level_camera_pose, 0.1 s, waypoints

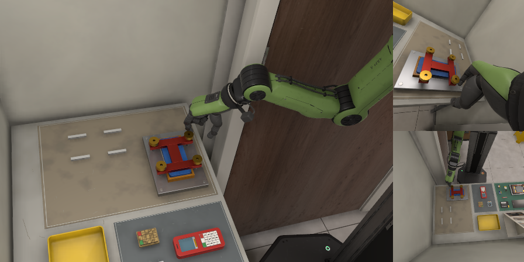R 102 826 733, 0 100 0, -98 0 19, 22, tips 15 21 124, 14 74 125, 6 43 74, -10 40 66. Base. Camera 1706, 8 74 66, 99 -11 0
R525706433500600500402500519022t500500500i500500500m500500500r500500500 B500500500

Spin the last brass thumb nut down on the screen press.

R528706429500600500401500516020t500501500i501495500m500500499
